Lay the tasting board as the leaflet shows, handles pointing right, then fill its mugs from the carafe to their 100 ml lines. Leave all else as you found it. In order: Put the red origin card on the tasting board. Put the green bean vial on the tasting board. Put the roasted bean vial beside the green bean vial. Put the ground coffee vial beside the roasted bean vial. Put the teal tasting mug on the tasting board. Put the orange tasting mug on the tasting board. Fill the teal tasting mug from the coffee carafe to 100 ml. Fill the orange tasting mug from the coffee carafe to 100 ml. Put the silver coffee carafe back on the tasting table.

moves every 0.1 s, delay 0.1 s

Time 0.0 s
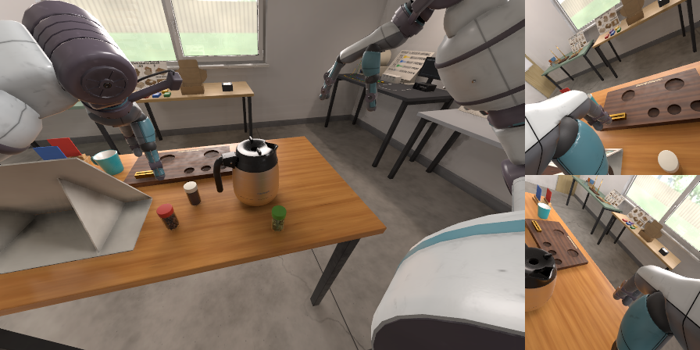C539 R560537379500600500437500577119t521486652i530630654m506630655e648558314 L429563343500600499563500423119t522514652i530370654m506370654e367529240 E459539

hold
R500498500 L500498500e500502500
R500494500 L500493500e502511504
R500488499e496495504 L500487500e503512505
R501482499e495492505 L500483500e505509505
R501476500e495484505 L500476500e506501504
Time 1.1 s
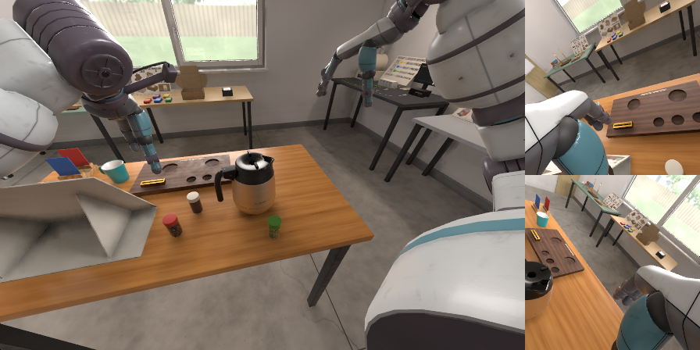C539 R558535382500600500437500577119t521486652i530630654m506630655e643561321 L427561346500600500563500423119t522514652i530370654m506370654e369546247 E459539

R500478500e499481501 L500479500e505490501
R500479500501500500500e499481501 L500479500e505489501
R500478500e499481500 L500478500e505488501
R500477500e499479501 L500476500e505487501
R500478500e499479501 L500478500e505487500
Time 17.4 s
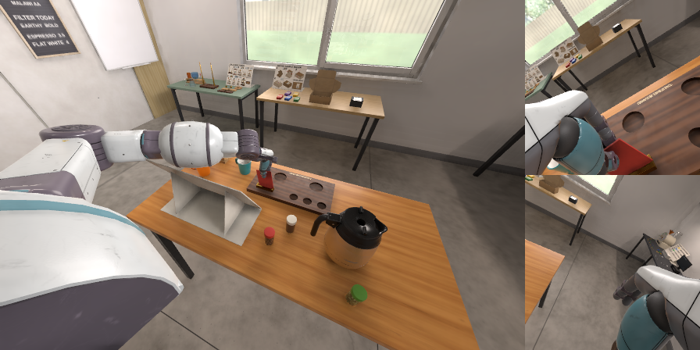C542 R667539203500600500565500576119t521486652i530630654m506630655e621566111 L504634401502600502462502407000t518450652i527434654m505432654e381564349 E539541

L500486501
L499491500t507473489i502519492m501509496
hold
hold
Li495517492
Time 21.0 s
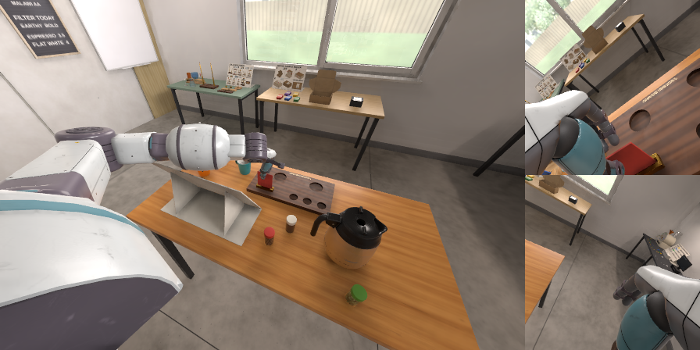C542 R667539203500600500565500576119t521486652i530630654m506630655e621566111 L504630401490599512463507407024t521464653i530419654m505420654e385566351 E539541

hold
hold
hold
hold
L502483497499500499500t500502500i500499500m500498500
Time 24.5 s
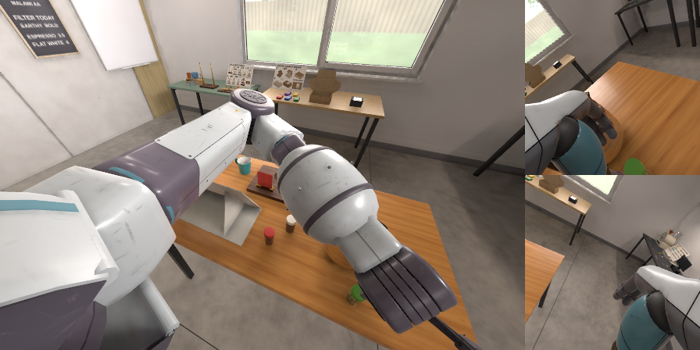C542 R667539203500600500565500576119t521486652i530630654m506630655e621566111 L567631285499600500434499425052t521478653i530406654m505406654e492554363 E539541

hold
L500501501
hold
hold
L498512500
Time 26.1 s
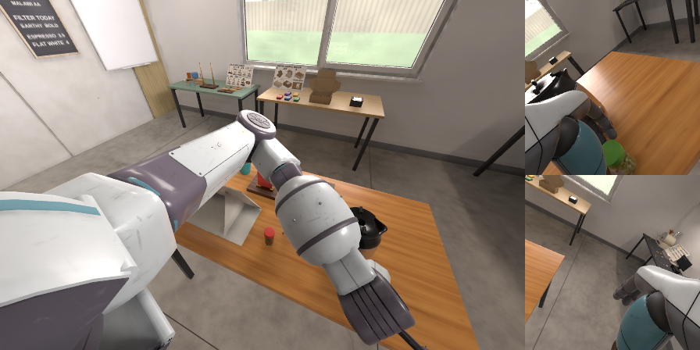C542 R667539203500600500565500576119t521486652i530630654m506630655e621566111 L566645285500600500434500425046t521475653i530409654m505409654e492564362 E539541

Lt500495500i500504500m500505500
Lt500496500i500504500m500505500
Lt500496500i500504500m500505500
Lt500496500i500504500m500505500
Lt500499500i501500500m500505500
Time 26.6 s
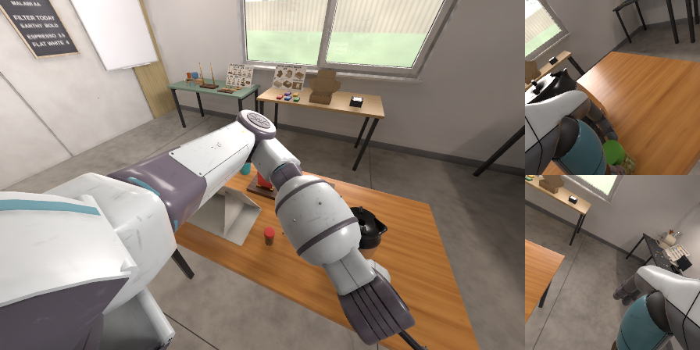C542 R667539203500600500565500576119t521486652i530630654m506630655e621566111 L566645285500600500434500425034t521470653i529414655m505416655e492564362 E539541

Lt500498500i500501500m500501500
Lt501492498i500504499m500501499
Lt501486497i500508498m501503498
Lt501490498i500506499m501503499
L500491501t500490498i500507499m500504499
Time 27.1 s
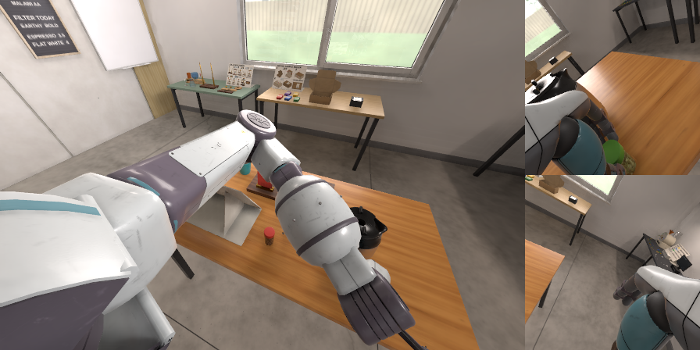C542 R667539203500600500565500576119t521486652i530630654m506630655e621566111 L566645285500600500434500425032t522468653i530415654m506417654e492564362 E539541

L500476502
L500457504e497472505
L500442506t501490498e495460507
L500431508t501489498e491453507
L500428509t501488497i499507498m501505498e488453506
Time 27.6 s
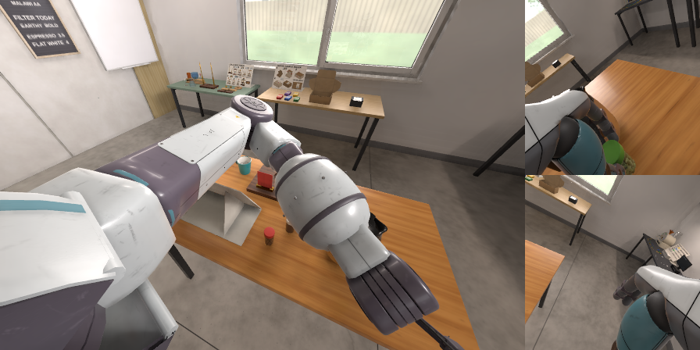C542 R667539203500600500565500576119t521486652i530630654m506630655e621566111 L566623287500600500434500425031t521468653i530415655m505417655e489550364 E539541

L500428510t501486497i499508498e487452504
L500429510i500509498e486454503
L500429513e482456502
L500431518e475457502
L500442532
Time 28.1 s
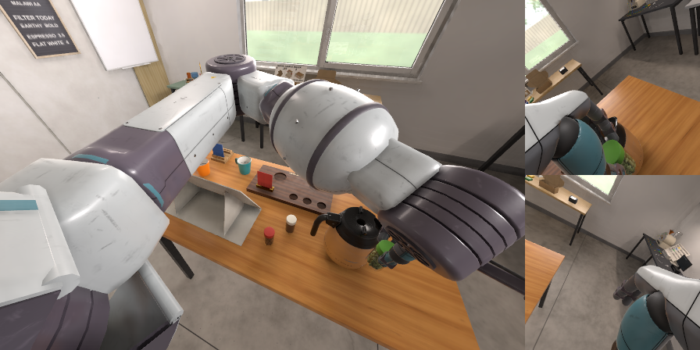C542 R667539203500600500565500576119t521486652i530630654m506630655e621566111 L566587294500600500434500425031t521468653i530416655m506417654e480527367 E539541

L499460550
L499479565
L499491572e442507508
L499498573e447510505
L499500572e454510502
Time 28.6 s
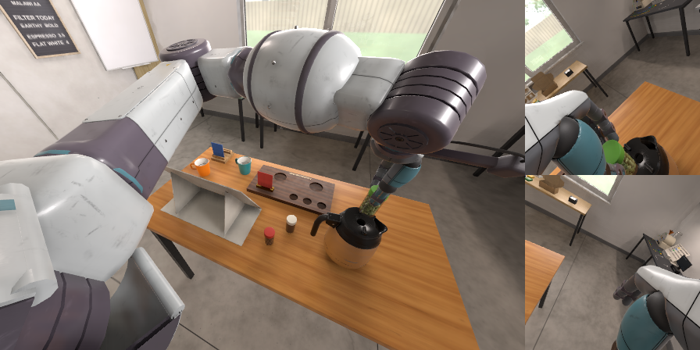C542 R667539203500600500565500576119t521486652i530630654m506630655e621566110 L567576324499600499434499425031t521468653i530416655m506417654e454526370 E539541

L499500572e458510501
L499501572e464510500
L499512568e471514500
L499527562e478519500
L500546548e486522500
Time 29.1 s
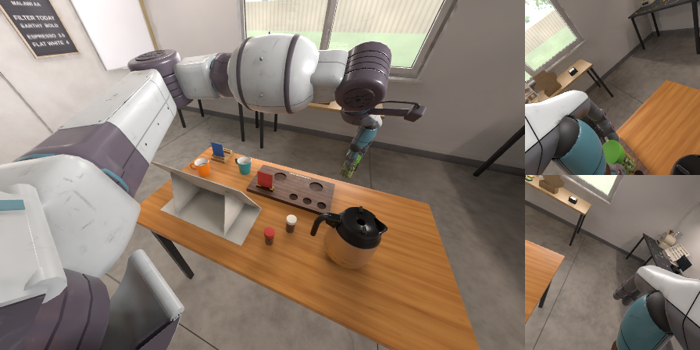C542 R667539203500600500565500576119t521486652i530630654m506630655e621566111 L567580359499600499434499425031t521468653i530416655m506417654e438532371 E539541

L500561531e490528501
L501569517t502486497e496531501
L500573511e500534500
L501572509e502533499
L500573509e502532499
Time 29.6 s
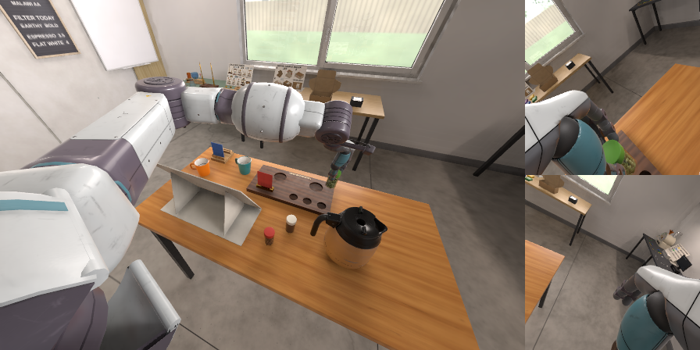C542 R667539203500600500565500576119t521486652i530630654m506630655e621566111 L567613370499600499434499425031t522468653i530416655m506417654e436547371 E539541

L500567507e503529499
L501552505e504523499
L502532501
L500516499
hold
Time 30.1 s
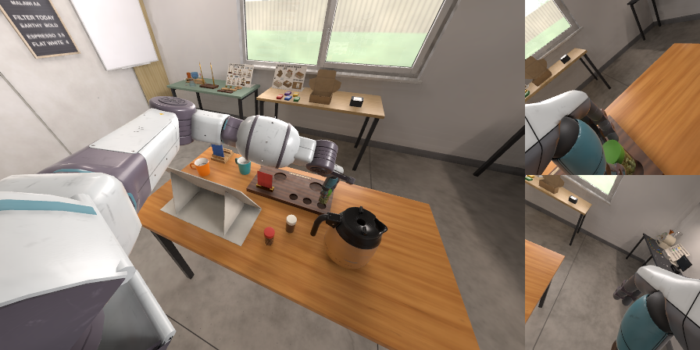C542 R667539203500600500565500576119t521486652i530630654m506630655e621566111 L567635372500600499434499425031t522468653i530416655m506417654e437556371 E539541

hold
hold
hold
hold
L499503498
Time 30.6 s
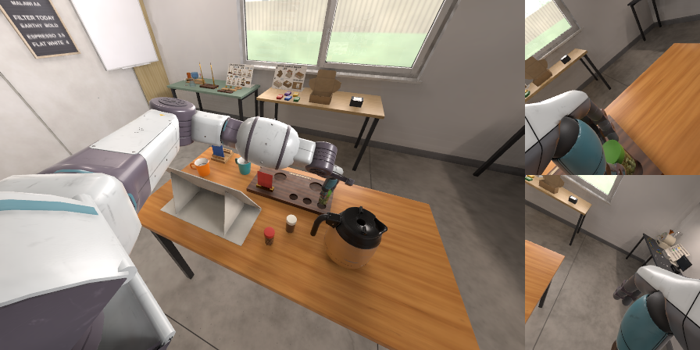C542 R667539203500600500565500576119t521486652i530630654m506630655e621566111 L567636372500600500434500425031t522468653i530416655m506417654e437556371 E539541

L498506497
L498508498
L499507499
L500508500
L501509500
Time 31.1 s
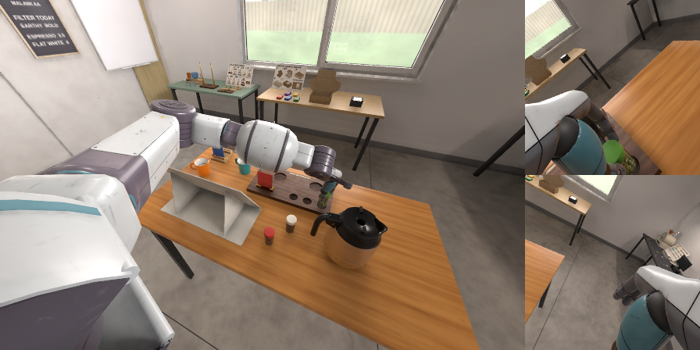C542 R667539203500600500565500576119t521486652i530630654m506630655e621566111 L567639372500600500434500425031t522468653i530416655m506417654e437558370 E539541

L501509500
L500507500
L500504500
hold
L500500500
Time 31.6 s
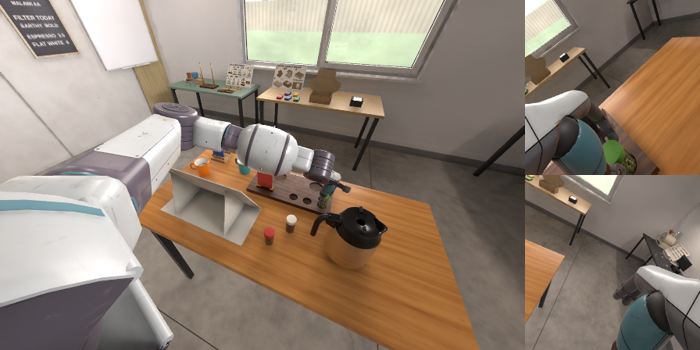C542 R667539203500600500565500576119t521486652i530630654m506630655e621566111 L567642372500600500434500425031t522468653i530416655m506417654e437560370 E539541

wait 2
Lt501493498i499504499m500502499
Lt500501500i500501500m500501500
Li500499500m500499500
hold
Lt500500499i500499500m500498500
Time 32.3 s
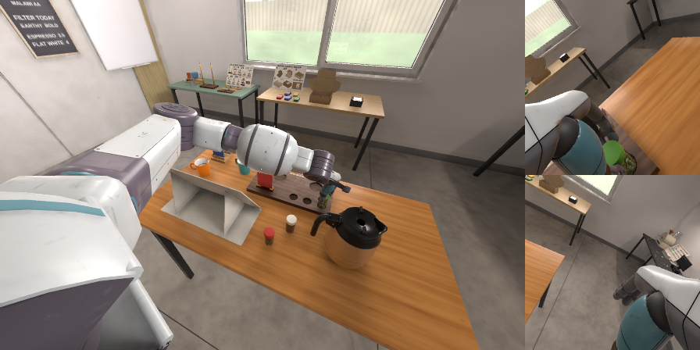C542 R667539203500600500565500576119t521486652i530630654m506630655e621566111 L567642372500600500434500425034t522470653i530414655m506416654e437560370 E539541

Lt500501500i500499500
Lt500505500i500495500m500495500
Lt500508500i500491500m500491500
Li500493500
hold
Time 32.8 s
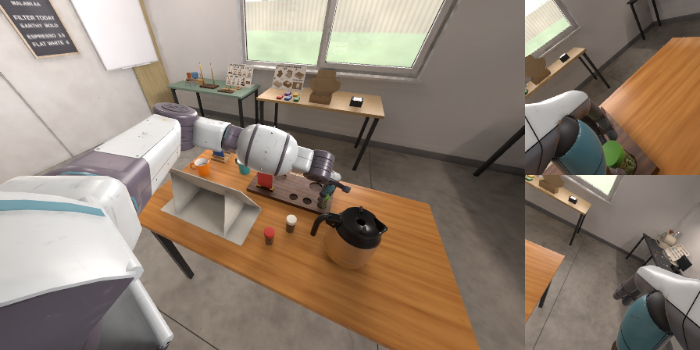C542 R667539203500600500565500576119t521486652i530630654m506630655e621566111 L567642372500600500434500425050t521477653i530406655m506407654e437560370 E539541

hold
hold
L500492500i499500500
L500478499e498487501
L494462496500505500500e488478501
L484452490500512500500e473472499
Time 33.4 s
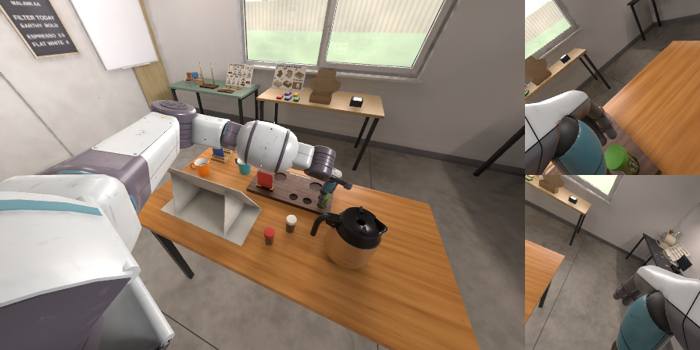C542 R667539203500600500565500576119t521486652i530630654m506630655e621566111 L566634371500600500432500427052t521479653i530405655m506406654e435556370 E539541

L474446483500520500500
L468441480500526500500
L468450480500532501500
L471467482499536501500e458481488
L477482485499537501500e466488489
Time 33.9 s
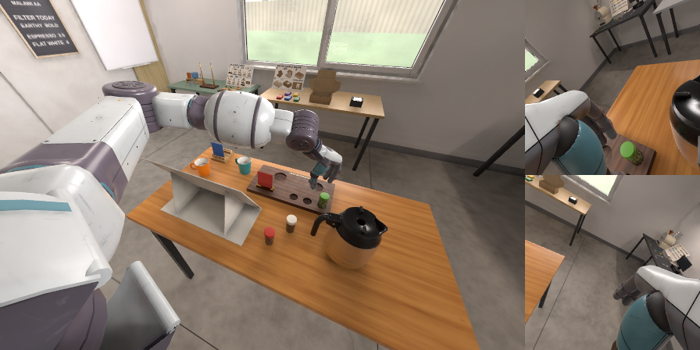C542 R667539203500600500565500576119t521486652i530630654m506630655e622566111 L552610363500600501406500465052t521479653i529405655m506406654e414543367 E539541

L481492487498537500500e475494491
L482498489498537500500
L482502490498537501500
L483501489499537501500
L483501489499538501500
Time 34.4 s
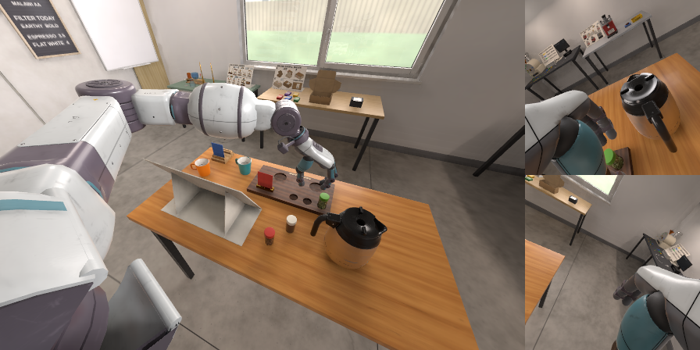C542 R667540204500600500565500576119t521486652i530630654m506630655e621567111 L542608357500600501404500529052t521479653i529405655m506406654e406544364 E539541

L482501488499540501500e506505503
L481501488499541501500e512504505
L482500488499542501500e518504507
L482500488499542501500e520505507
L483501488499542502500e524503508
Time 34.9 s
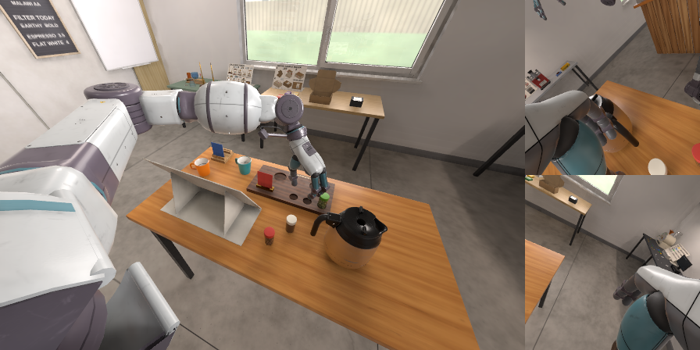C542 R667539203500600500565500576119t521486652i530630654m506630655e621566111 L533608351501600501446500584052t521479653i529405655m506406654e411546366 E539541

L482501489499542502500e526502508
L483502488499543502500e529502509
L483501488500542502500e528501508
L482502488500542502500e527501507
L478509486501541502500e519503504
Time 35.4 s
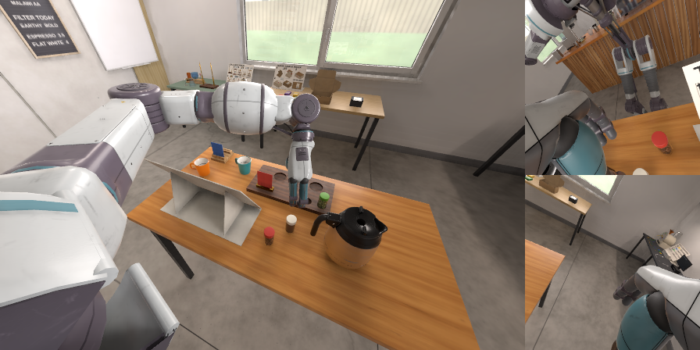C542 R667539203500600500565500576119t521486652i530630654m506630655e621566111 L523608345501600500516500599052t521479653i529405655m506406654e421546369 E539541

L473523482500540502500e513506503
L468540479500534502500
L466552478500526502500
L471550482501516501500
L479541487500510501500e494514497
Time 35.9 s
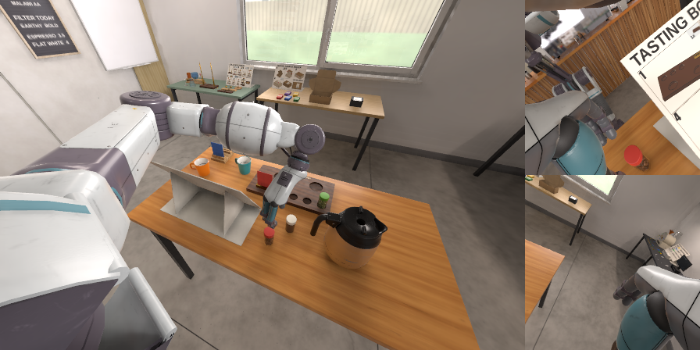C542 R667539203500600500565500576119t521486652i530630654m506630655e621566111 L507628335501600500564499577052t521479653i529405655m506406654e422553368 E539541

L489524493500505501500
hold
hold
hold
hold
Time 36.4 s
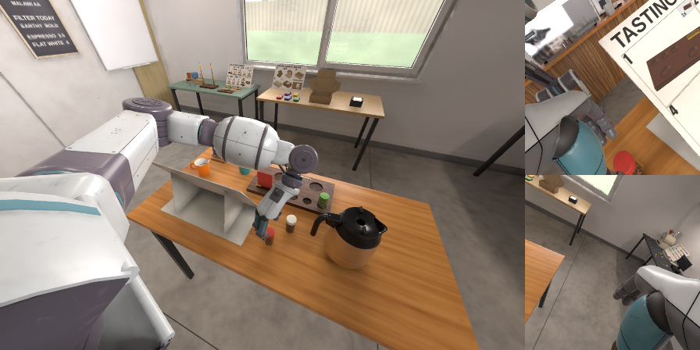C542 R667539203500600500565500576119t521486652i530630654m506630655e621566111 L505633334500600500567500575052t521479653i529405655m506406654e421555368 E539541

L500513501
L500525501
L499532500
L500527500
L500517500
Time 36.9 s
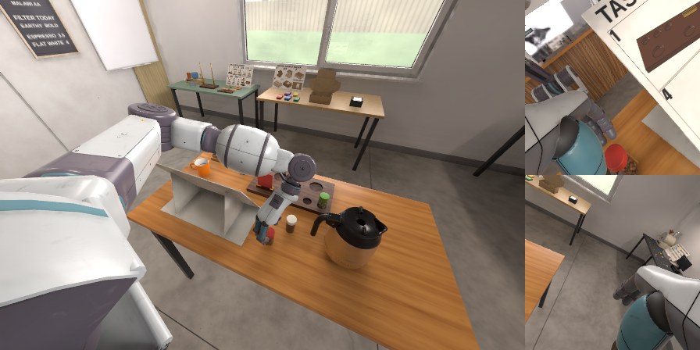C542 R667539203500600500565500576119t521486652i530630654m506630655e621566111 L505644334499600500566501575052t521479653i529405655m506406654e423560368 E539541

L500506500
hold
hold
hold
Lt500497500i500504500m500503500
Lt500495500i500505500m500505500
